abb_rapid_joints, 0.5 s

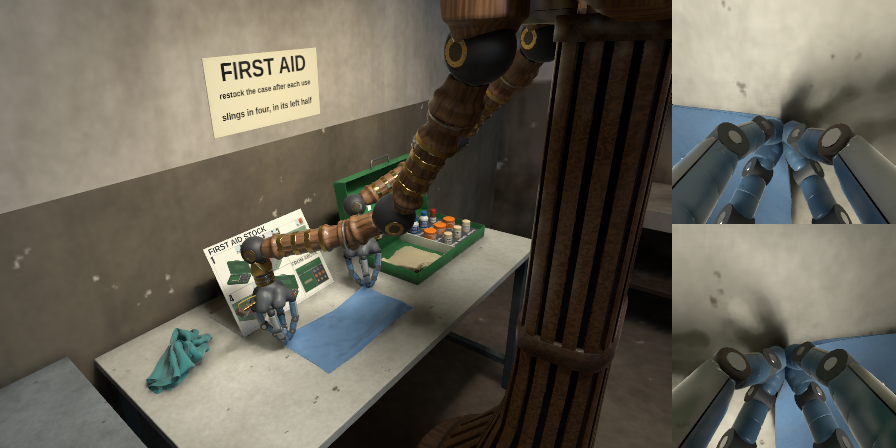R joints 31 47 -106 69 65 -67 -80, 553 -70 831, -22 10 -97, -59 78 21, 0, tips 0 -8 179, 11 1 181, 2 11 179, -11 0 180. L joints -24 26 57 62 -26 -91 -166, 597 323 833, -23 -4 -97, 76 62 -21, 1, tips 0 10 180, 12 0 181, 3 -11 179, -10 1 179. Torso joints 650. Base. Camera -231 1122 1678, 56 -73 -40, -81 -59 -5
T_ROB_R: MoveAbsJ [31.1,46.5,-106.4,69.4,65.0,-67.5,-79.7], vmax, fine, tool0;
T_ROB_R: g_MoveTo 0.0;
T_ROB_R: Set_thumb [0.0,-8.4,179.5];
T_ROB_R: Set_index [10.5,0.7,181.1];
T_ROB_R: Set_middle [2.0,11.1,179.3];
T_ROB_R: Set_ring [-10.6,0.0,179.5];
T_ROB_L: MoveAbsJ [-24.1,26.3,57.0,61.6,-25.5,-90.7,-166.0], vmax, fine, tool0;
T_ROB_L: g_MoveTo 0.8;
T_ROB_L: Set_thumb [0.0,9.6,180.4];
T_ROB_L: Set_index [11.5,-0.3,180.7];
T_ROB_L: Set_middle [2.9,-10.7,179.4];
T_ROB_L: Set_ring [-10.4,0.9,179.5];
Set_torso [650.0];
Set_base [0.0,0.0,0.0];

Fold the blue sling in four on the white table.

T_ROB_R: MoveAbsJ [31.1,46.5,-106.3,69.2,65.1,-67.5,-79.8], vmax, fine, tool0;
T_ROB_R: g_MoveTo 63.7;
T_ROB_R: Set_thumb [0.0,-47.3,179.9];
T_ROB_R: Set_index [43.6,0.2,180.5];
T_ROB_R: Set_middle [0.0,45.2,179.3];
T_ROB_R: Set_ring [-42.1,0.5,179.8];
T_ROB_L: g_MoveTo 71.3;
T_ROB_L: Set_thumb [0.0,47.6,179.4];
T_ROB_L: Set_index [50.8,0.1,179.7];
T_ROB_L: Set_middle [0.0,-50.0,178.7];
T_ROB_L: Set_ring [-50.0,0.2,178.9];
